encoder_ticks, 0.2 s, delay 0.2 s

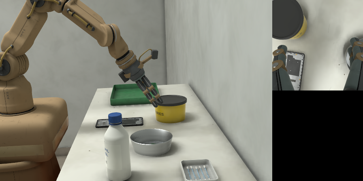R joints 12 28 100 28 30 32, 490 -37 116, 52 15 -84, 18 -98 -7, 106, tips 0 -63 122, 10 62 123, -10 62 123. Torso joints 478. Camera 448 -1037 379, -1 97 -24, 100 -1 -5
2184,2371,3190,2366,2391,2417,106,0,-63,122,10,62,123,-10,62,123,478

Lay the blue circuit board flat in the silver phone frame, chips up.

2120,2385,3178,2439,2427,2295,105,0,-62,122,10,61,123,-10,61,123,478
